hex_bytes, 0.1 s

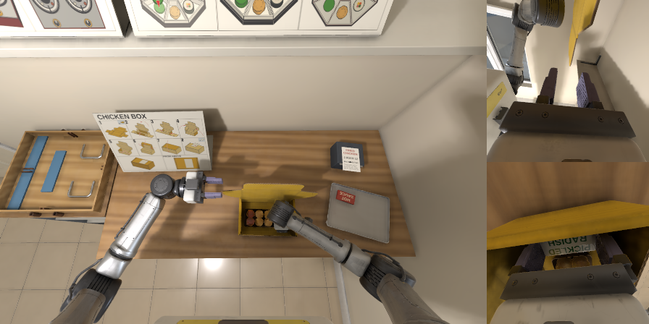R 162 852 73, 21 98 -1, -2 -1 -100, 85. L -81 618 149, 100 -1 -2, 2 0 100, 35. Base. Head 0 69. Camera 886, 0 93 36, 100 0 0

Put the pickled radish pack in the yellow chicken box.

7C880381F8008008002028008008008008008009FB800800800800800
